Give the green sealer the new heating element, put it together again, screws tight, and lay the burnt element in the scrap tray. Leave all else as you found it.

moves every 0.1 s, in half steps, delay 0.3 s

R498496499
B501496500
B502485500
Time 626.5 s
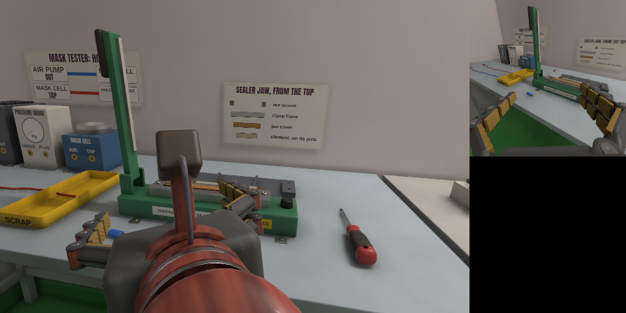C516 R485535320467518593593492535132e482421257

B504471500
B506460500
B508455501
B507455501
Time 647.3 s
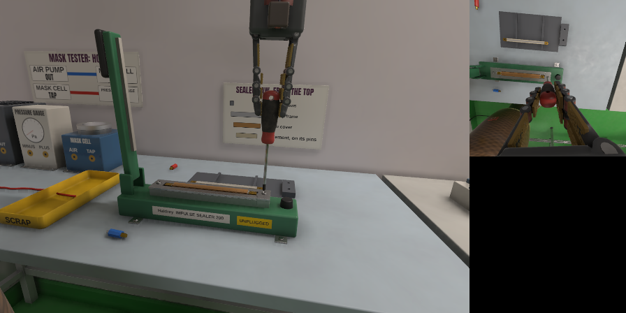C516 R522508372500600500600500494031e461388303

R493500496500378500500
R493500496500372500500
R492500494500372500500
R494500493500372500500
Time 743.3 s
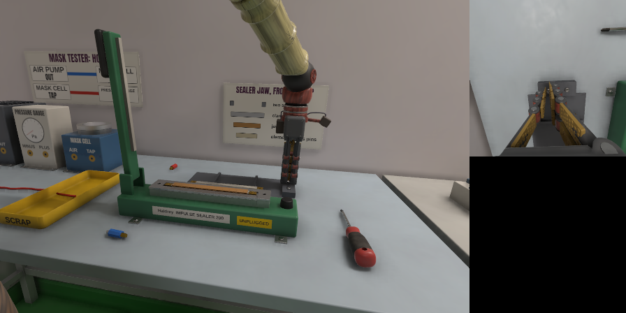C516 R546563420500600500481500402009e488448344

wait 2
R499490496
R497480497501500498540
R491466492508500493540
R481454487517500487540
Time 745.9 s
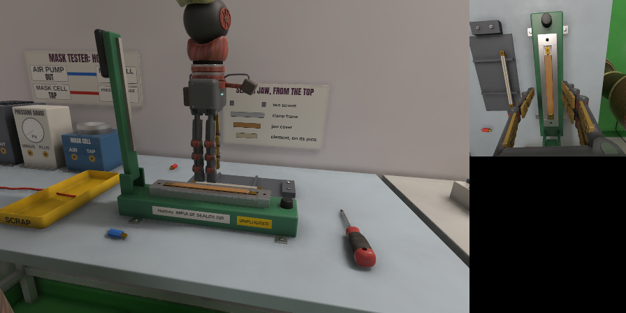C516 R493542377501600502481502402062e454400311

hold
Re513490523
hold
hold
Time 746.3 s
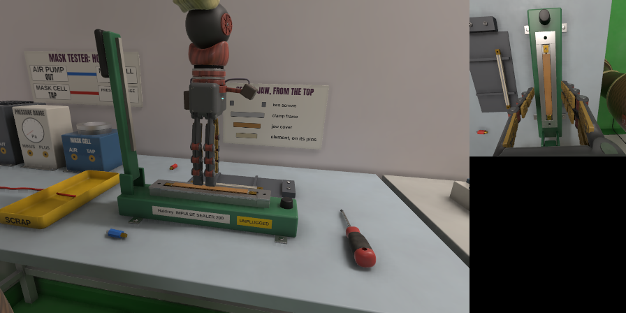C516 R493544376500600500481500402062e455400312

R499512496
R498526494
R498534494
R499528498500500500489
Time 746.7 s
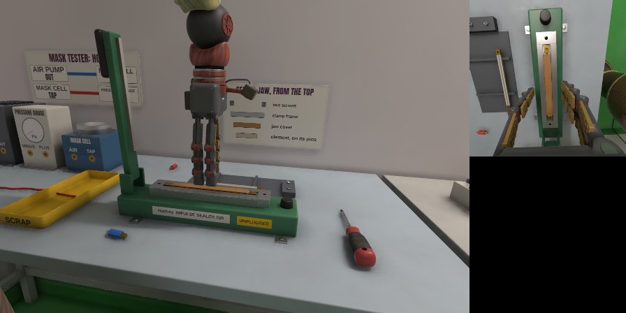C516 R493544377500600500481500402062e455399313

R499520496
R497510497
R498502499
hold
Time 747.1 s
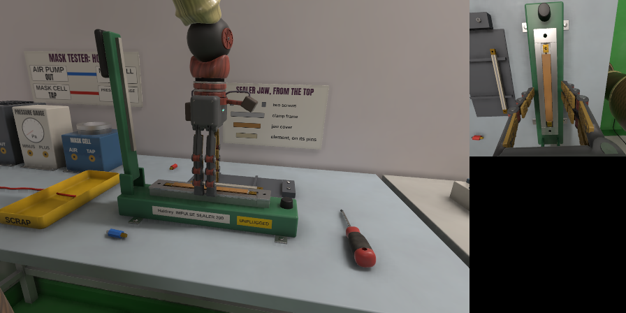C516 R493550376500600500481500402062e457402316

R499496498
R499496498500500500460
R499496498500500500460
R498496499500500500460
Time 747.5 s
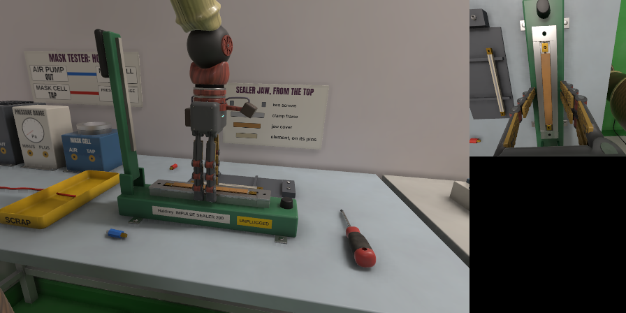C516 R493552376500600500481500402055e458403317

R498496499500500500490
R498496499500500500490
R499496498500500500490
hold
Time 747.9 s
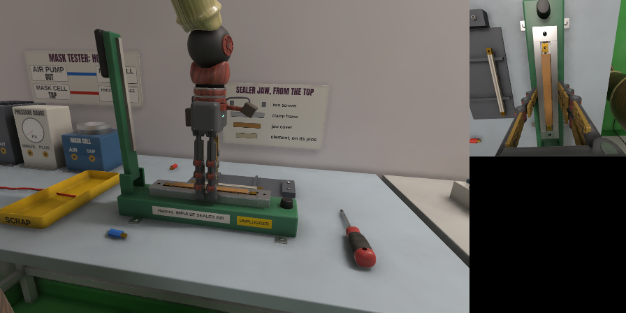C516 R493552376500600500481500402045e458403317

R499490498
R498484499
R498476499
R497474497
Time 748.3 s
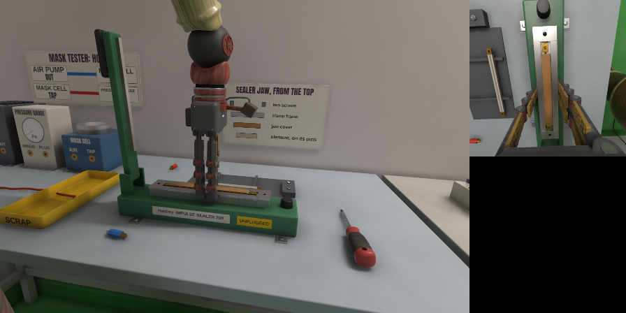C516 R493552376500600500481500402045e458403317

R497478497
hold
hold
hold
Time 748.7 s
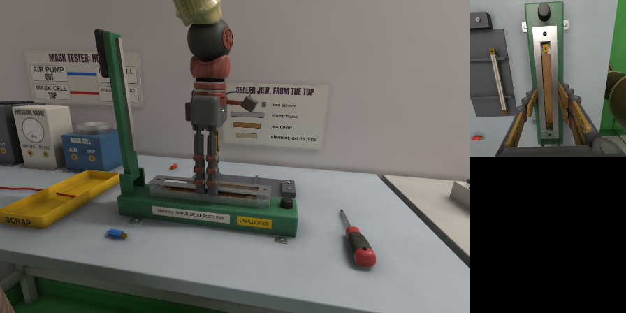C516 R493549376500600500481500402045e457402315

R499496498
hold
R499496498
R499498498
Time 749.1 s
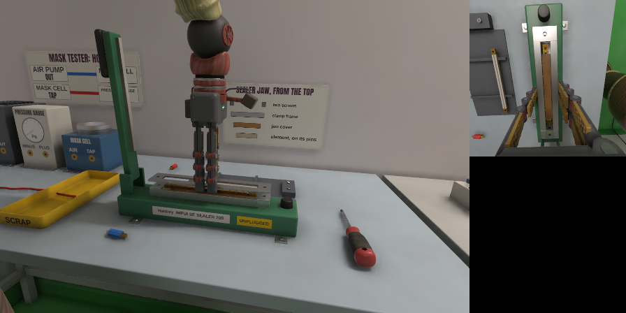C516 R493548376500600500481500402045e457401315

hold
hold
hold
R498488499
R499478502
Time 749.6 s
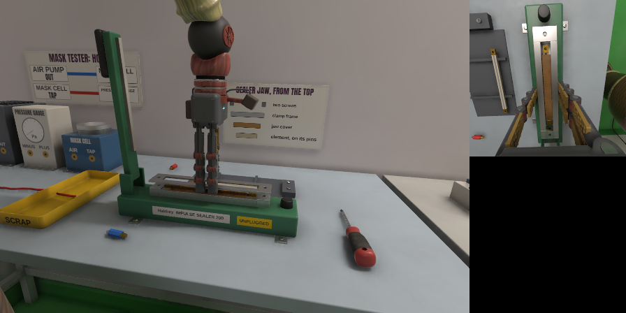C516 R493548376500600500481500402045e457402315

R502464522
R506456548
R511464580
R515484600
R521506611
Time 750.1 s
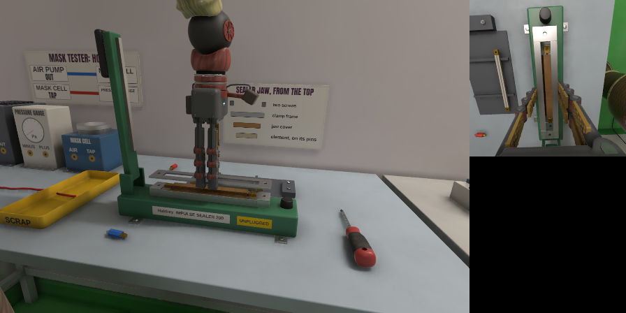C516 R494545378500600500481500402045e456401315

R522524608
R522540602
R520548596
R521556590
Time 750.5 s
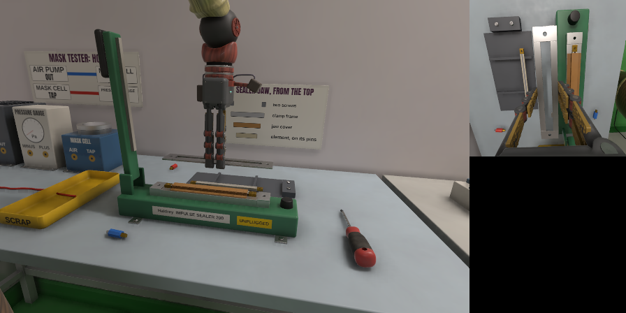C516 R497542397500600499481498402045e459407326

R518560582
R516554566
R512544548
R506532527
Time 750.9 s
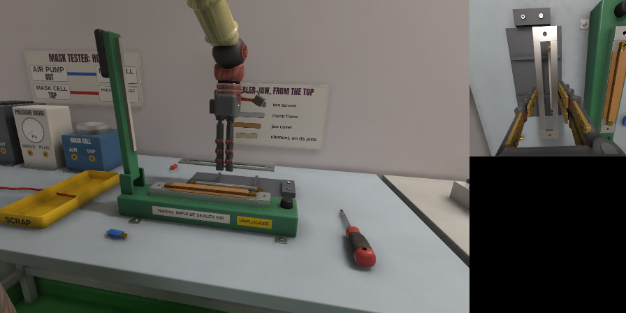C516 R502552418499600498481498402045e464422341

R501524510
R498516501
R499510498502500499515
hold
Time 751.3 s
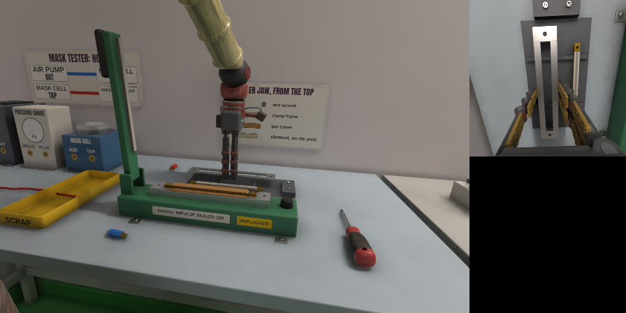C516 R505563429500600499481499402045e467436350

hold
hold
hold
hold
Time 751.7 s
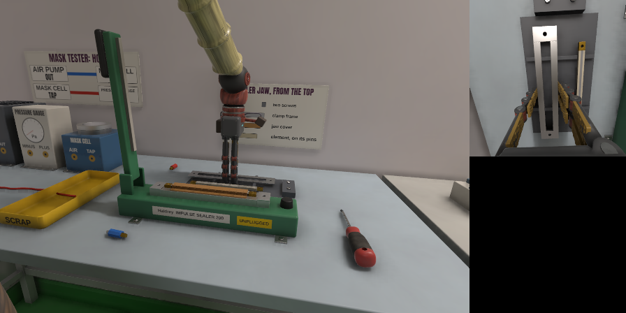C516 R505566430500600500481500402046e467438350

hold
hold
R498490499
R496480495500500500470
R495458483
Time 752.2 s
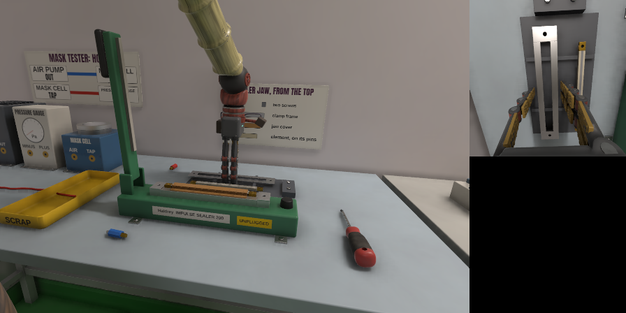C516 R505566430500600500481500402060e467438350

R489438464
R483422436
R477420409
R474426393
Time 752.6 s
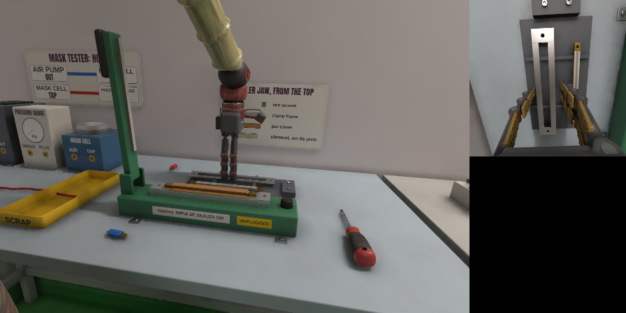C516 R505561428500600500481500402060e467435349

R474436387
R473452383
R472464379
R473478374
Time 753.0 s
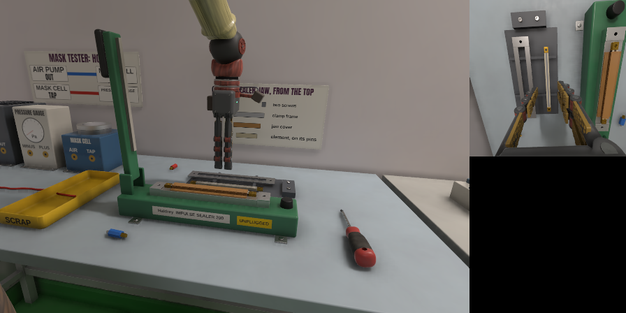C516 R500546410500600501481501402042e462416335

R477490380
R484504413
R492512452
R495512485
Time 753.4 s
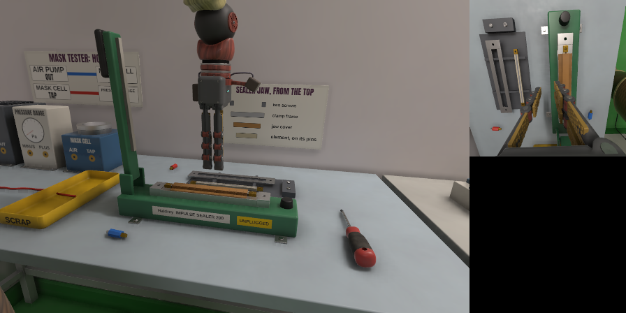C516 R495540385500600501481501402030e456402318

hold
hold
hold
hold
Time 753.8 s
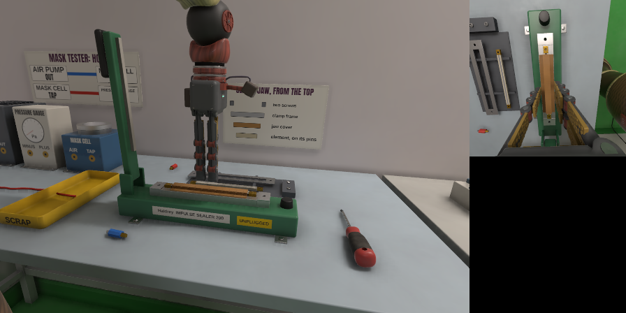C516 R493543377500600500481500402030e455399313

R499496496
hold
hold
R498510499
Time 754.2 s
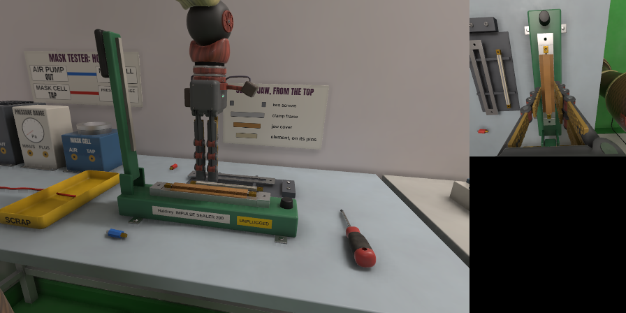C516 R493542376500600500481500402030e455399313

R498524499
R498530499
R499526498502500499493
R497516497
R497510497
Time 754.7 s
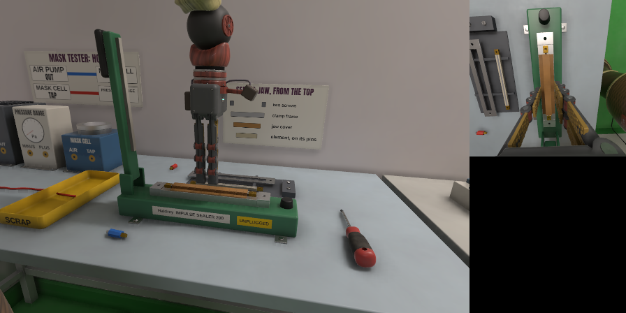C516 R493545376500600500481500402030e456400314

hold
hold
hold
R499496498500500500477
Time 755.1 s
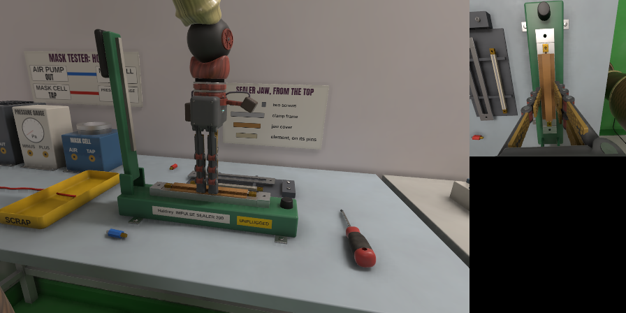C516 R493550376500600500481500402025e457402316

hold
hold
hold
hold
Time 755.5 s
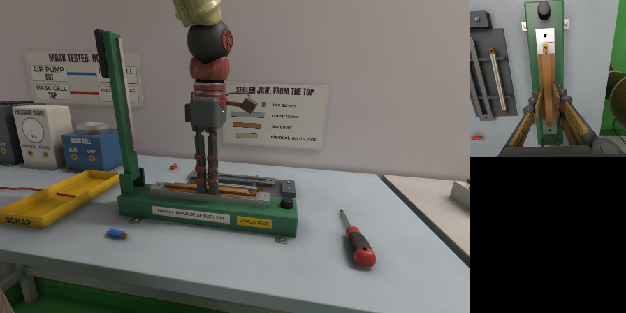C516 R493550377500600500481500402020e457402316

hold
R497494497
R497488497
R498480499
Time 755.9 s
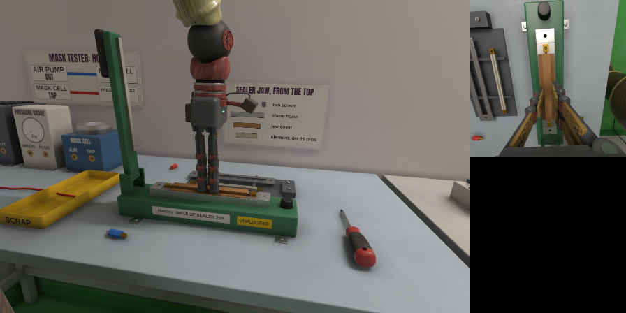C516 R493550377500600500481500402017e457402316

R498474499
R499478498
hold
hold
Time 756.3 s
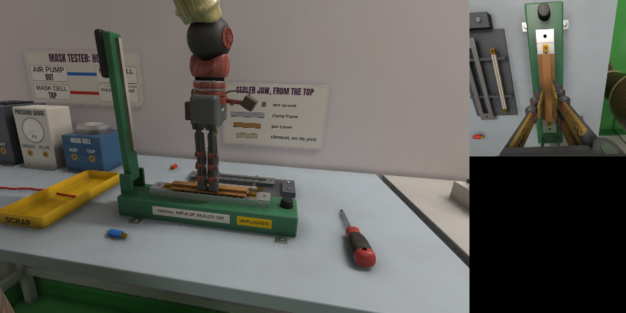C516 R493548376500600500481500402017e457402315

hold
R499482502
R500470513
R506466542
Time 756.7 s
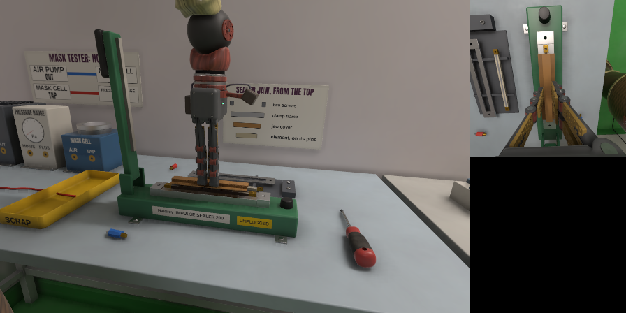C516 R493546376500600500481500402017e456400314

R515476573
R522494600
R526514613
R524530616
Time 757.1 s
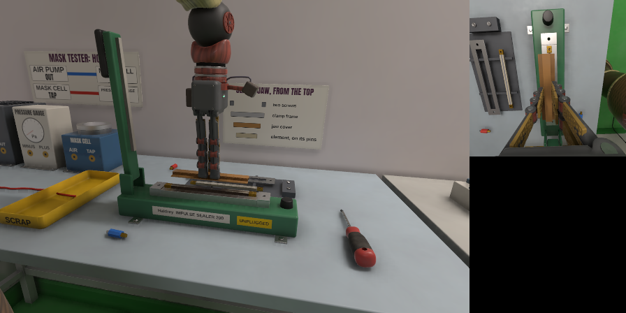C516 R494542380500600501481501402017e456400315

R524536614
R522544608
R520550603
R516550587
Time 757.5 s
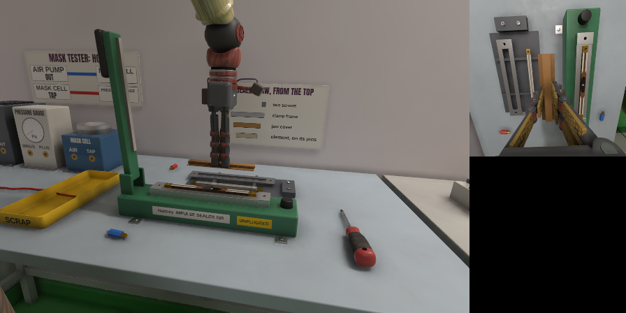C516 R499544403499600499481499402017e460410329

R512544567
R508534539
R503526518
R499518504
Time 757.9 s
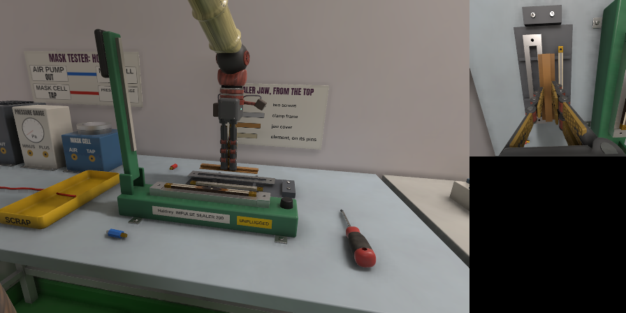C516 R504554424499600499481499402017e465428345

R498510499502500499511
R499506496500500500500
R499500498
hold
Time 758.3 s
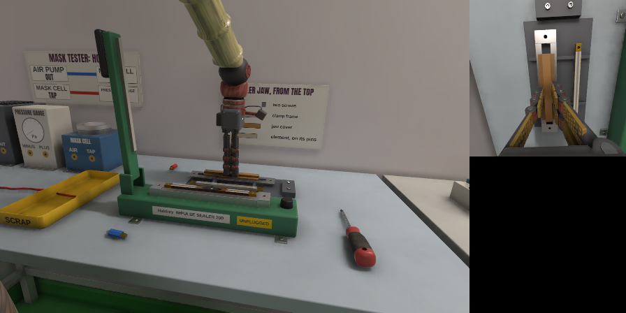C516 R505561430500600500481500402017e466435349

hold
hold
hold
hold
